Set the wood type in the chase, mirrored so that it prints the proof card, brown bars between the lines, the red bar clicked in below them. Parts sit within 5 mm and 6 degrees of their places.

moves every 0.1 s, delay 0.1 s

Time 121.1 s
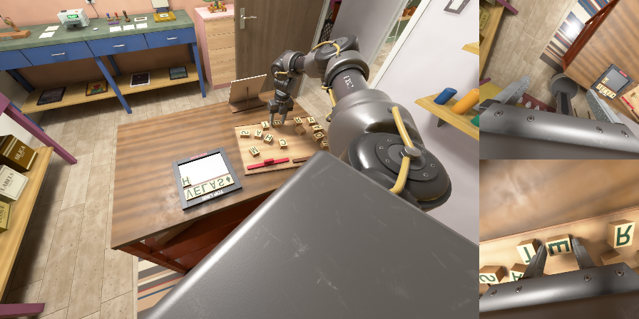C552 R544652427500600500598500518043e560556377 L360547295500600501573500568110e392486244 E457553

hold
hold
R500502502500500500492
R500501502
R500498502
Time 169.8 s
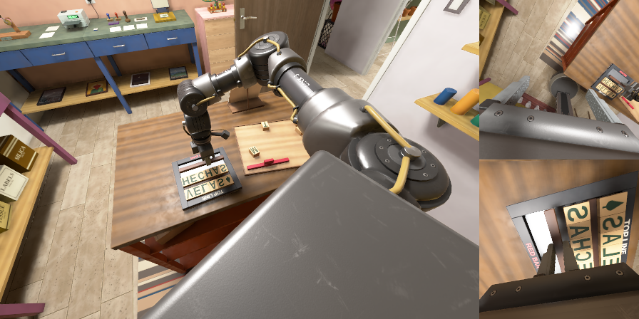C552 R464646363500600500538500408016e516553377 L360547295500600501573500568110e392487244 E457553

R498504501
R498506501499500501500
R497509501499500502500
R498510502499500503500
R498511502499500503500
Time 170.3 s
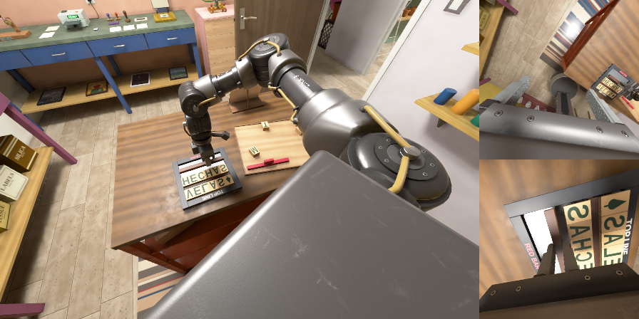C552 R464649363498600499538500408016e517556377 L360547295500600501573500568110e392487244 E457553

R499510502499500503500
R501508501
R502506502
R501506502500500498500
R500507502501500497500
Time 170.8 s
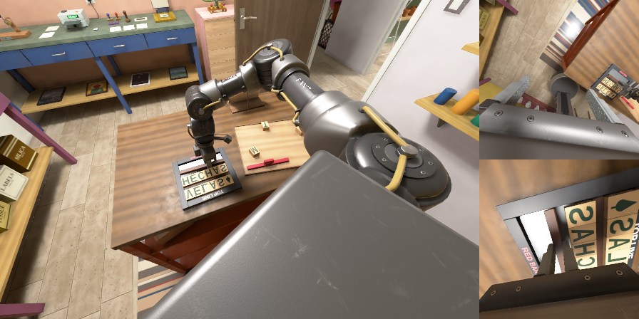C552 R464652364495600498538500408016e519558377 L360547295500600501573500568110e392487244 E457553

R500507502502500496500
R499506501501500497500
R499505501501500498500
R499504501500500499500e501494501
Le500491485
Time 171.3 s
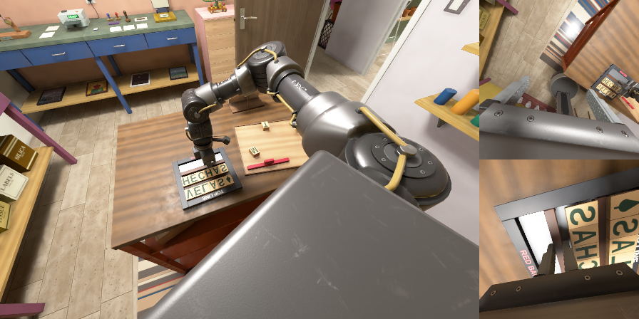C552 R464654363500600500538500408016e515558376 L360547295500600501573500568110e392487244 E457553

hold
hold
hold
R499502501500500500510
R499501501500500500506
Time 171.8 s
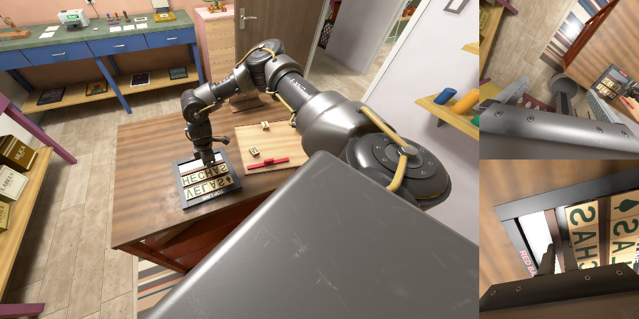C552 R464654363500600500538500408016e514557376 L360547295500600501573500568110e392487244 E457553

hold
hold
R499498501
R499492502
R499481502
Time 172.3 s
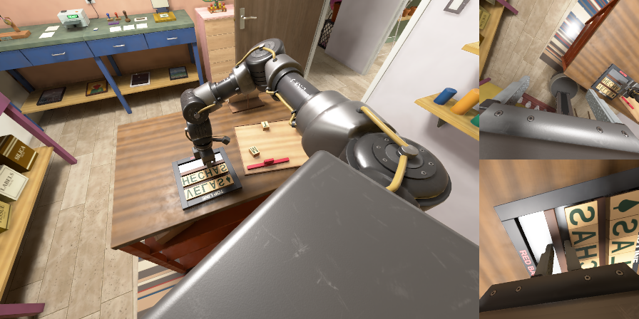C552 R464653363500600500538500408022e515556377 L360547295500600501573500568110e392487244 E457553

R501474502500499500500
R507475505500497499500
R516482508500495499529
R528491514500491500500
R538498518500488500500
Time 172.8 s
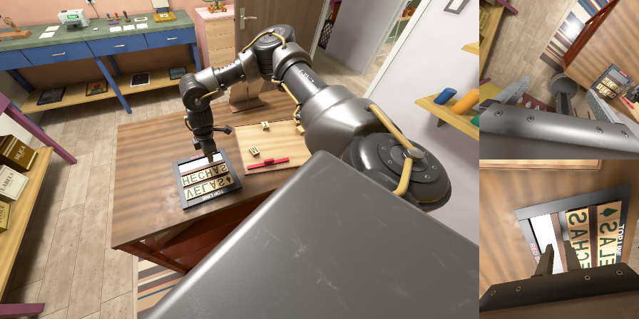C552 R471641367500600500545501411029e524549379 L360547295500600501573500568110e393487244 E457553

R546502522499486500500
R549502523499485500500
R550502523500484499500e560493500
R550502523500484499500e558492496
R550502523500484499500
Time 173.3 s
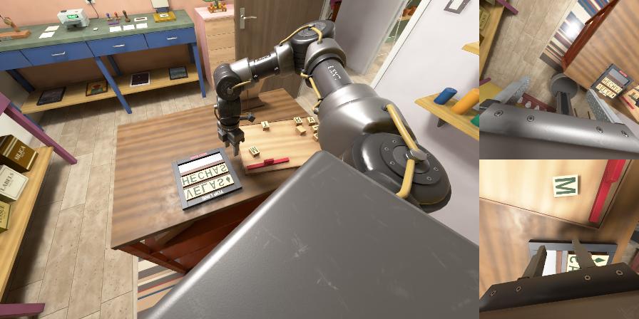C552 R494641376500600500566500424051e549548379 L360547295500600501573500568110e392487244 E457553

R550502523500484500500
R551502523500484500500
R551502524500484500500
R551501524500484499500
R550501523500484499500
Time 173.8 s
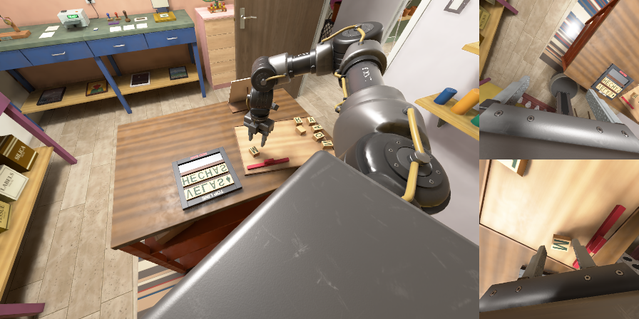C552 R521641387499600500584500446051e573548373 L360547295500600501573500568110e392487244 E457553

R550502523500484499500
R550502523500483500500
R551502523500483500500
R551503523501484500500
R551504524501484499500
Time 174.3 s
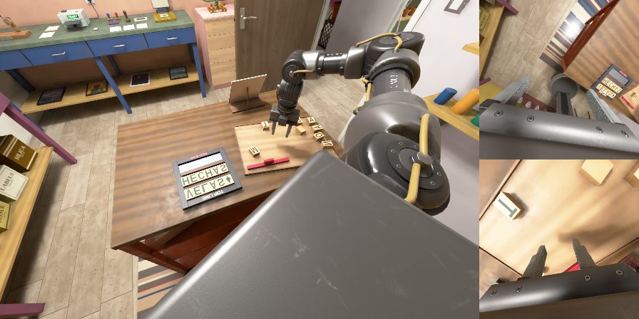C552 R548641399500600500596500473051e590551365 L360547295500600501573500568110e392487244 E457553

R550505523500484499500
R550506523500484499500
R550506523500484500500
R550506523500484500500
R548506523500484500500
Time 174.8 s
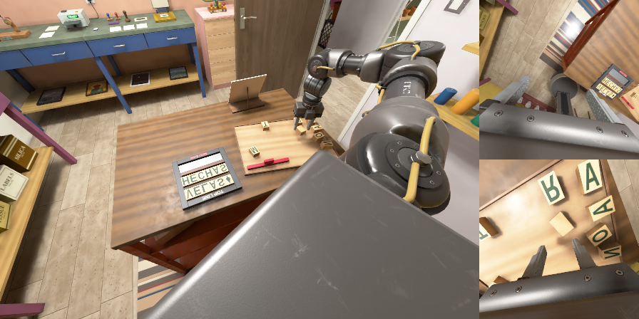C552 R575643410499600500600501502051e595553361 L360547295500600501573500568110e392487244 E457553

R542506520501486499500
R533505517501489499500
R521504511500493499500
R511502507500496499500
R504502504
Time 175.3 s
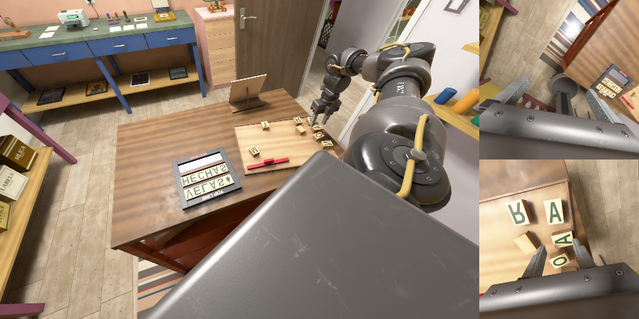C552 R593645418500600500598500522051e592554363 L360547295500600501573500568110e392487244 E457553

hold
R500501502500500500500
hold
hold
R499502502
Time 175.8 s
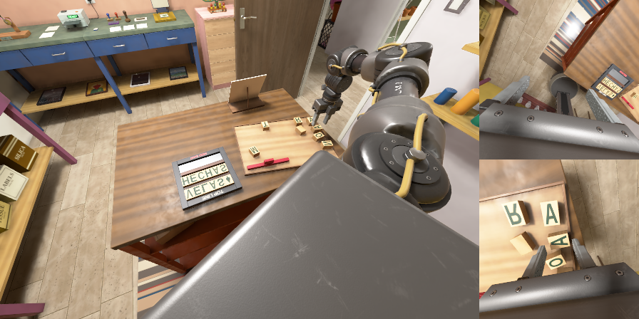C552 R593645418500600500598500522051e592554363 L360547295500600501573500568110e392487244 E457553

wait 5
R501502502
hold
hold
hold
R500504501
R500508501
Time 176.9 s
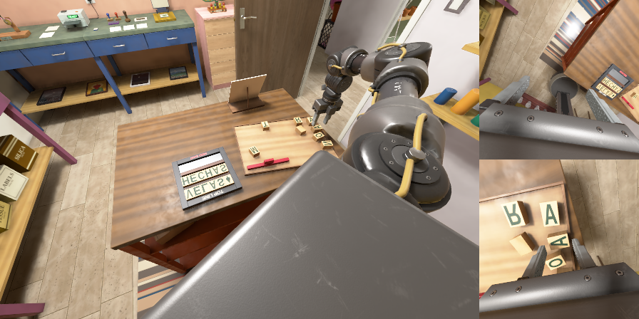C552 R594645418500600500598500522051e592554363 L360547295500600501573500568110e392487244 E457553

R500514501
R500517502
R500516502
R500511502500500500485
hold
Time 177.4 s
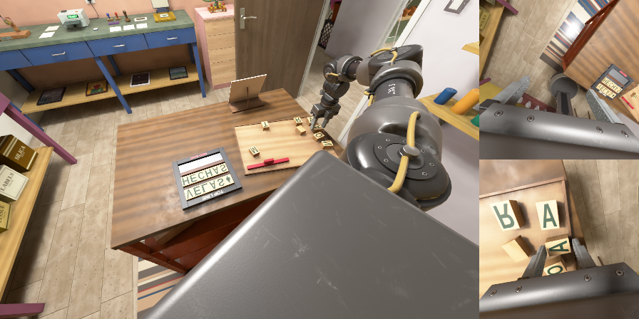C552 R594651418500600500598500522051e590556364 L360547295500600501573500568110e392487244 E457553

hold
hold
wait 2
R500501502500500500492
R500497502
R500492501
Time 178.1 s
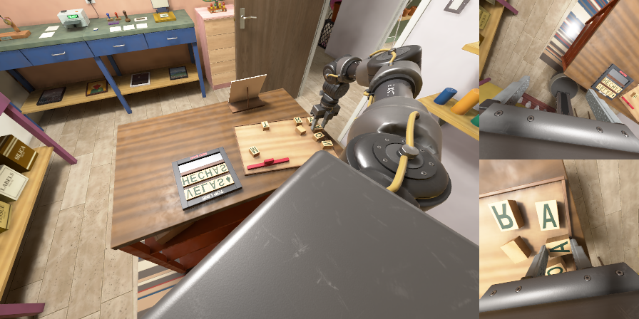C552 R594651418500600500598500522043e591556364 L360547295500600501573500568110e392487244 E457553

R499482501
R498473500499499500500
R491472499499497500500
R483480495500495500500
R471489491500491500500
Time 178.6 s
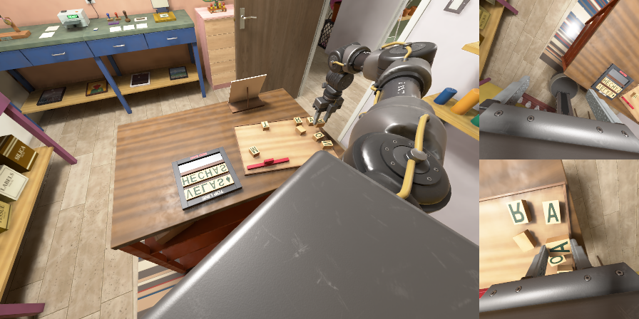C552 R591640417500600500597500525043e595552362 L360547295500600501573500568110e392487244 E457553

R460497487499487500500
R452501484499485500500
R447502482500484500500
R446501481500483500500
R445501481499483500500
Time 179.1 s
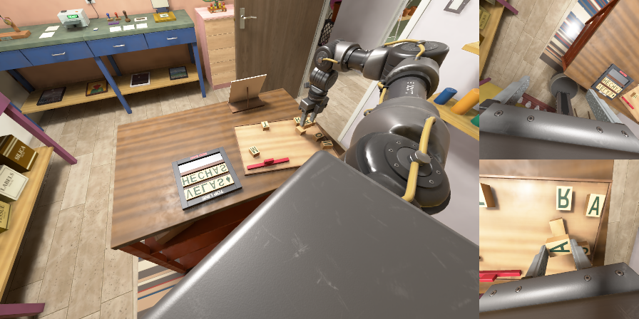C552 R569638409501600501588499548043e594552362 L360547295500600501573500568110e392487244 E457553

R446501482499483501500e493494505 Le499491486
R446502482499483501500
R445501481500483501500
R446502481500483500500
R446501481499483500500
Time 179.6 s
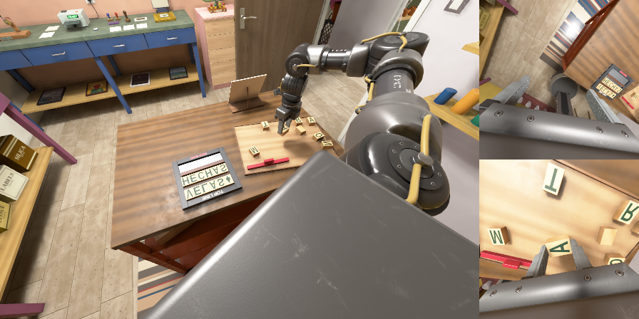C552 R541638399500600501569500573043e583549369 L360547295500600501573500568110e392486244 E457553

R447502482499483500500
R447501482500483500500
R445501481500483500500e468493511
R446501481499483500500e465492510
R446502482499483500500e463493509
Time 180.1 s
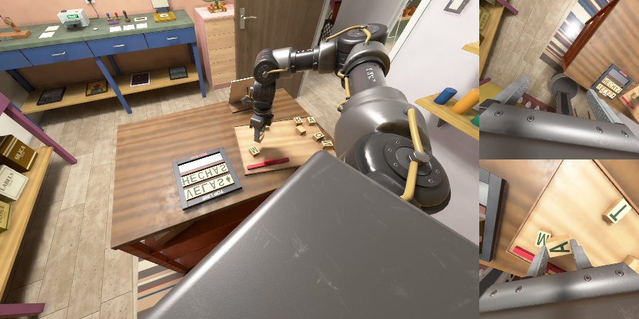C552 R513637388500600500543499590043e562547377 L360547295500600501573500568110e392487244 E457553

R447502482500483500500
R446503482500483501500
R445504481500483501500
R445506481500483500500
R446507482500483500500
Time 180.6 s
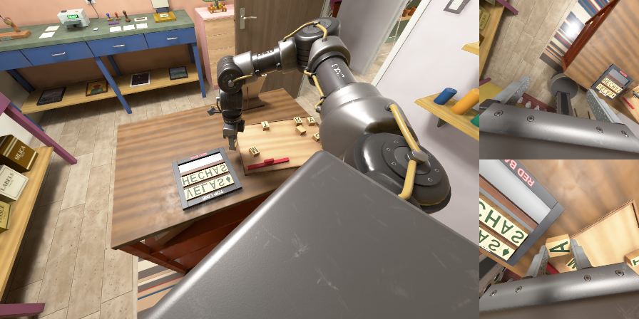C552 R485638378500600500513500599043e535547380 L360547295500600501573500568110e392486244 E457553

R446507482500483500500
R446508481500483500500e453497492
R446508481500483500500
R446508482500483500500
R449507483500484500500
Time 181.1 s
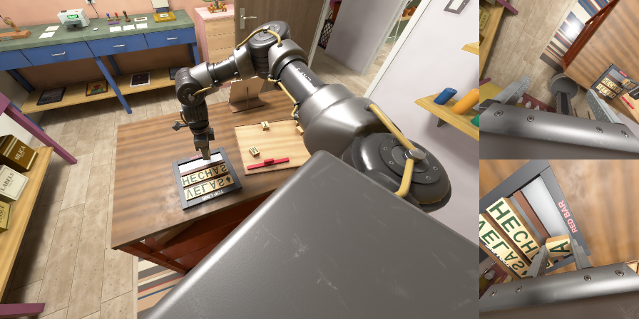C552 R457642368500600500482500598043e507549374 L360547295500600501573500568110e392487244 E457553

R455507485500486500500
R463506488500489501500
R475504492500492501500
R486503497500496500500
hold
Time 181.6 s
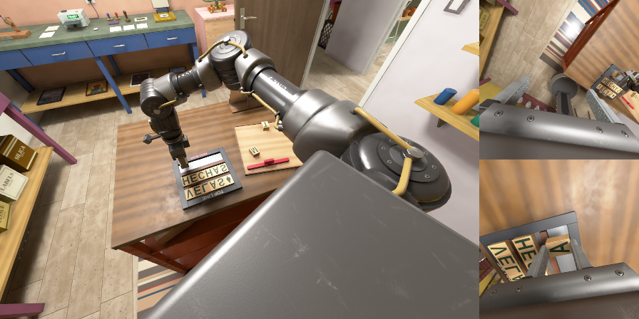C552 R439644361500600500462499593043e491551367 L360547295500600501573500568110e392487244 E457553

hold
R499502501
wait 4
R498502501
hold
hold
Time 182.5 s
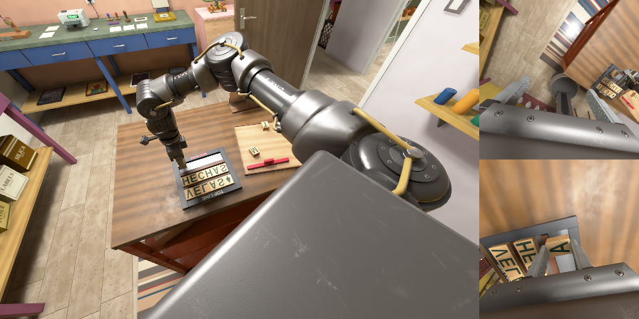C552 R438644361500600500462500593043e491551367 L360547295500600501573500568110e392487244 E457553

hold
R498504502
R498506502
R498509501
R498511501
R498512501
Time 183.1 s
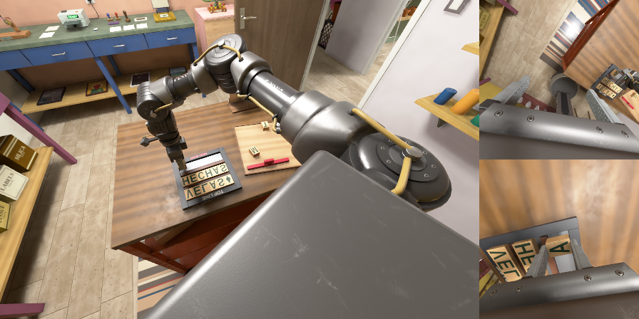C552 R438646361500600500462500593043e490553366 L360547295500600501573500568110e392487244 E457553

R498512502
R498511501
R499510500
R500507498
R501505496
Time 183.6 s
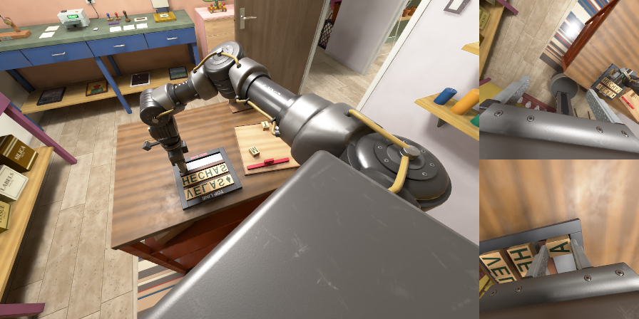C552 R438651360500600501462500593043e489556366 L360547295500600501573500568110e392486244 E457553

R501503494
R501502494
R500502495
R499502496
R498503498
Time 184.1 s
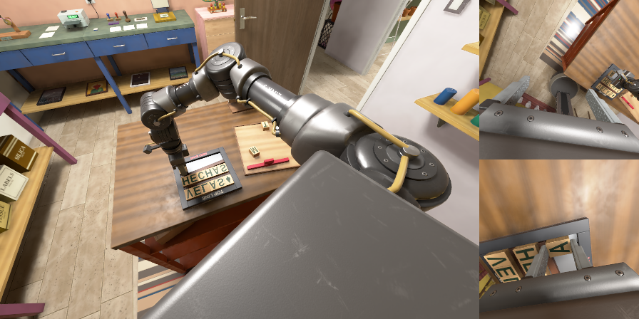C552 R439651357500600501462499593043e490556366 L360547295500600501573500568110e392487244 E457553

R498503499
R498504500
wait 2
R498503501499500500510
R498503501499500500507
R498502501
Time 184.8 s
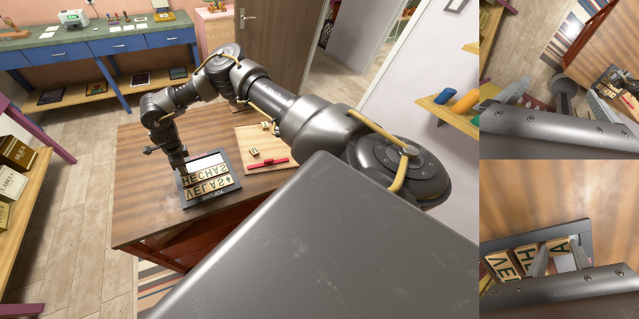C552 R439651357500600500462500593043e490556366 L360547295500600501573500568110e392487244 E457553

hold
R499497502
R499492502
R501483502500501500500
R504477503500503500500
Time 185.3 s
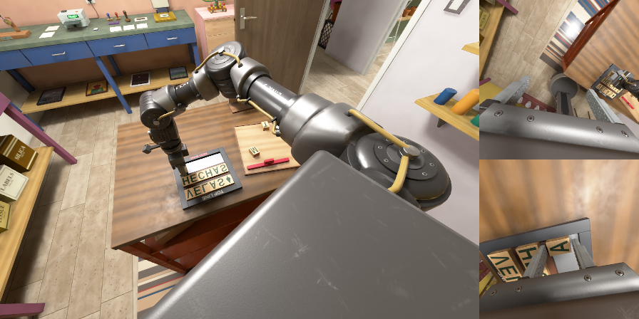C552 R439649357500600500462500593050e491553367 L360547295500600501573500568110e392487244 E457553

R513480508500509500500
R523489513500516500500
R536497518500524500500
R543500522499529500500e550494520
R549502524499533499500e552487518
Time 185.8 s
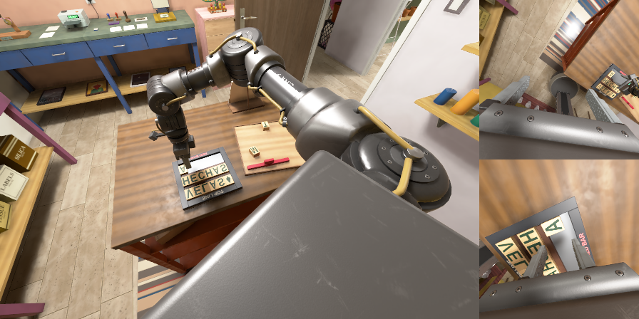C552 R451641362499600500489499599050e507550374 L360547295500600501573500568110e392487244 E457553

R550502524500534499500e555487516
R551502523500534500500e559493513
R551502523500534500500
R551502524500534500500
R551502525500534499500
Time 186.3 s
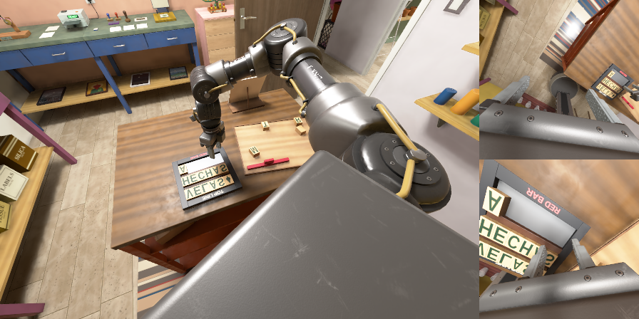C552 R478641374499600500549500587050e534548380 L360547295500600501573500568110e392486244 E457553

R552502525499534499500
R550502524499534500500
R550502524500534500500
R551502524500535499500e557498490
R551502525500534499500e555497488
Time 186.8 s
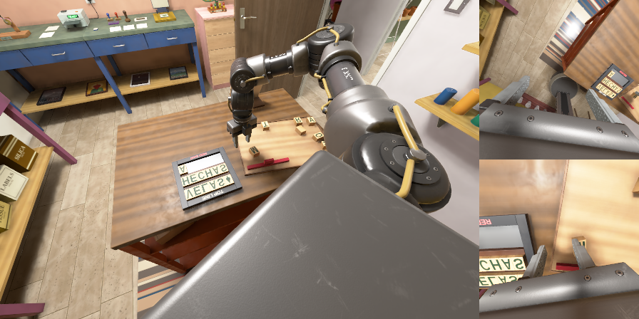C552 R505641386499600500591500542050e560549377 L360547295500600501573500568110e392487244 E457553

R551502525500534500500
R551502524500534500500
R551503524500534499500
R551504524500534499500
R551505524500534499500
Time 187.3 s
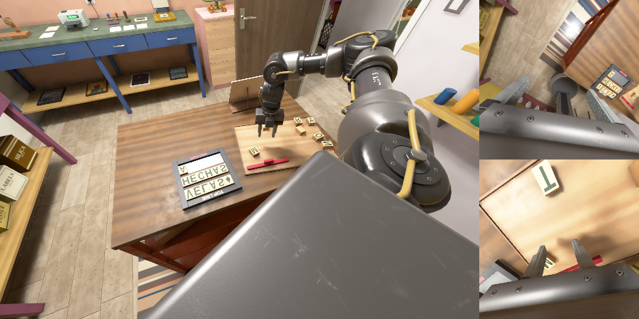C552 R532642398500600500598500481050e579551371 L360547295500600501573500568110e392487244 E457553

R551506525500534500500
R552506525500534500500
R551506524500534499500
R549506523500533499500
R542505521500528500500
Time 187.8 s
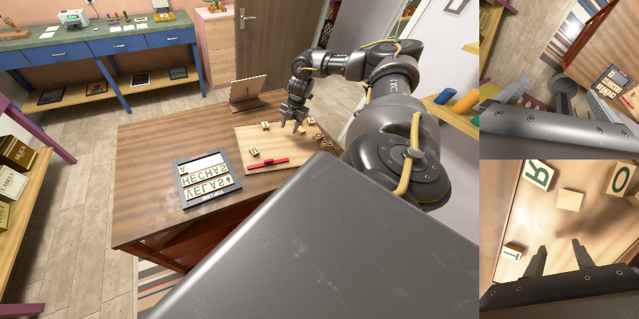C552 R559644410500600500569500428050e589554366 L360547295500600501573500568110e392487244 E457553

R534505517501523500500
R521503512501515499500
R512502507500508499500
R504502504
hold
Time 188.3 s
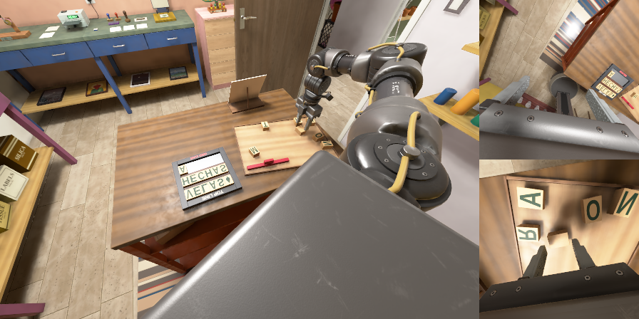C552 R573645416500600500544500410050e589554365 L360547295500600501573500568110e392487244 E457553

hold
hold
hold
R499504501
R498508501
R499513501
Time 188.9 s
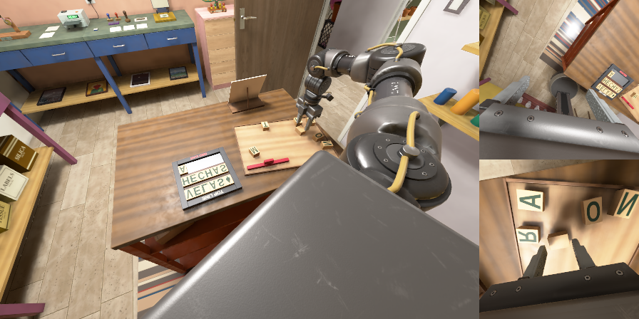C552 R573646416500600500544500410050e589555365 L360547295500600501573500568110e392487244 E457553

R499517502
R500516502
R499512502500500500487
hold
R499502501
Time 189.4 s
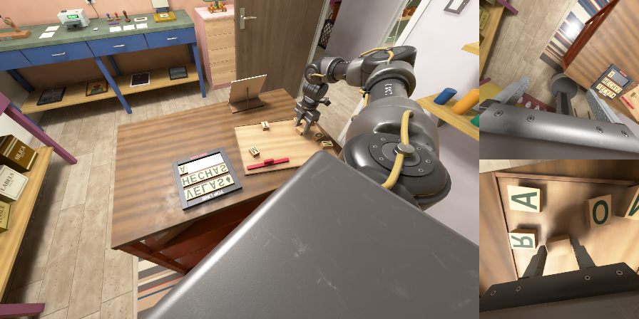C552 R573652416500600500544500410043e587557366 L360547295500600501573500568110e392487244 E457553

R500500501
hold
R500501502500500500491
hold
R499498501
R499492501
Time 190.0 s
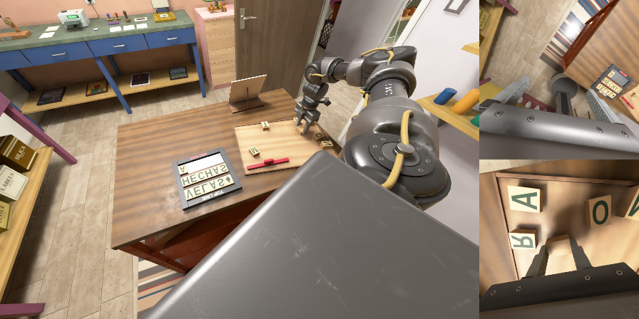C552 R573651416500600500544500410043e588557366 L360547295500600501573500568110e392487244 E457553

R499481501
R498472500
R492473498
R484480494
R472489490e511492493
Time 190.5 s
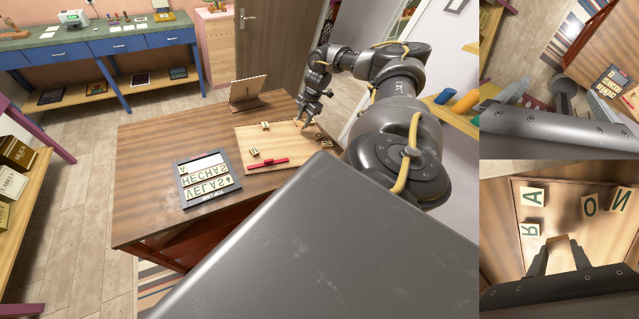C552 R568638414500600501544501410043e591553364 L360547295500600501573500568110e392487244 E457553

R462496485e507493495
R454501482499501500500
R451502479
R449501480
R449502479500501500500
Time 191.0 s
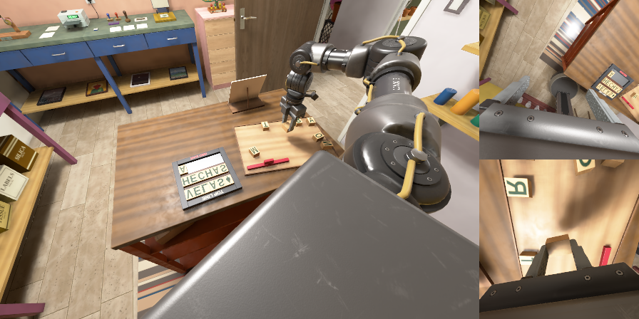C552 R547638404500600500543500410043e585551368 L360548295500600501573500568110e392487244 E457553

R449502479
R449501479e483495508 Le500491485
R449501480e479493509
R448501479499501501500e475490509
R449502479e473491509
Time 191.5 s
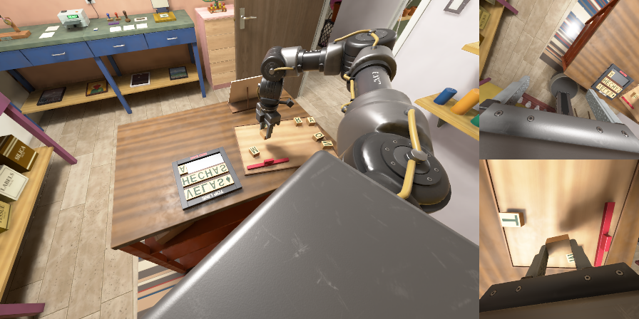C552 R518638392500600500541500409043e570549374 L360547295500600501573500568110e392486244 E457553

R449501479500501500500e470492509
R448502479
R449502479
R449503479e463492505
R449504479499501500500e459489503
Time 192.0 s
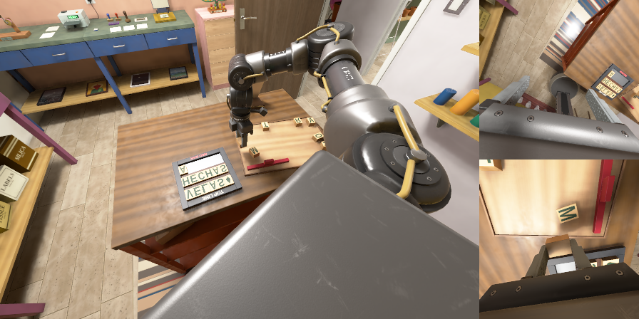C552 R491639380500600500541500409043e547548379 L360548295500600501573500568110e392486243 E457553

R449505479e456494500
R449506480500501500500e457498498
R448508479
R448508480
R450510479500501500500
